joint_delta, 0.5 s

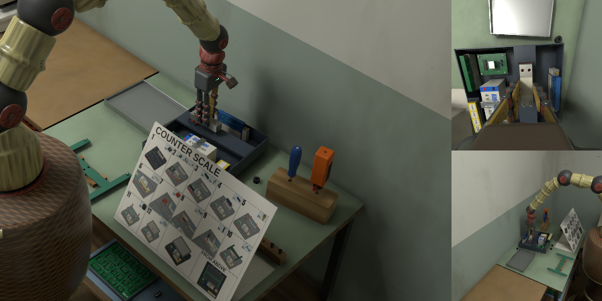R joints 23 40 32 69 1 38 -97, 647 -253 110, 0 1 -100, 96 -29 0, 27. Torso joints 409. Base. Camera -845 -790 1367, 72 22 -66, 36 -93 8

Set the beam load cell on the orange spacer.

R503508501496508498486492 B500500500
